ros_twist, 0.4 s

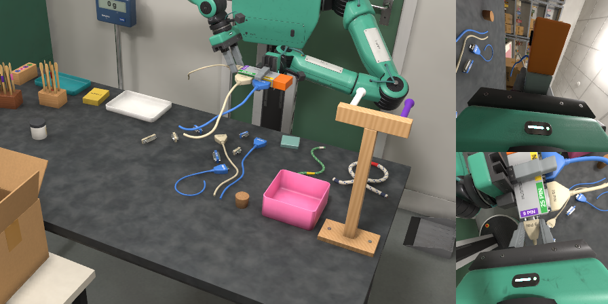R 488 -57 240, 15 46 -87, 95 -30 1, 32. L 566 29 234, 98 -21 0, 0 -1 100, 26. Camera 2146 279 1003, -82 -17 -54, -23 97 4

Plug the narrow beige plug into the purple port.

right_twist: {linear: {x: -0.003, y: -0.014, z: 0.004}, angular: {x: -0.04, y: 0.01, z: -0.01}}
right_gripper: {position: 0.022}
left_twist: {linear: {x: 0.003, y: 0.009, z: 0.001}, angular: {x: 0.01, y: 0.01, z: -0.05}}
left_gripper: {position: 0.001}
